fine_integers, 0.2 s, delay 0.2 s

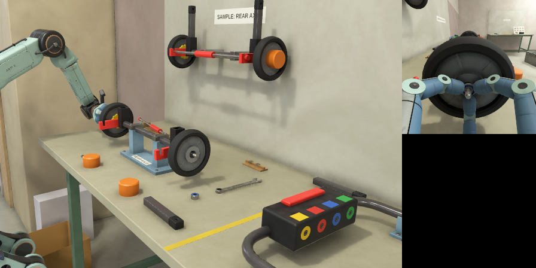R 467 -93 100, 0 -100 0, -86 0 -51, 15, tips 0 -16 132, 13 8 133, -13 9 133. Base. Camera -112 -1438 422, 58 77 -25, 80 -59 2
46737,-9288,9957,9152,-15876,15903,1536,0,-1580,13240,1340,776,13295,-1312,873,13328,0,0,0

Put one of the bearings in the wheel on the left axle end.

46680,-9487,9972,9144,-15888,15881,2996,0,-2331,13202,1889,1118,13273,-2031,1214,13289,1,26,3
